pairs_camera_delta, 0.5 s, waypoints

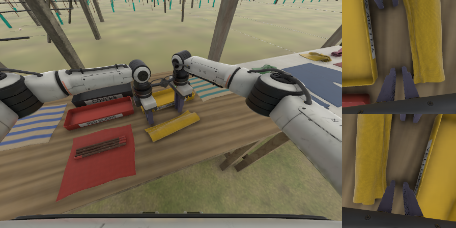R 41 -32 627, 0 66 75, -48 -66 58, 21. L -105 30 574, 0 66 75, 48 66 -58, 17. Base. Head 0 49. Camera 469, 0 -66 -75

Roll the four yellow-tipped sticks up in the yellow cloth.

R: position x=+18 y=-25 z=-21 rotation rx=+0.1 ry=+0.0 rz=+0.0 grip=+19 | L: position x=-5 y=-16 z=-29 rotation rx=+0.3 ry=+0.0 rz=-0.1 grip=+23 | base forward=+0 left=+0 turn_left=+0.0 | head pan=+0.1 tilt=+0.0
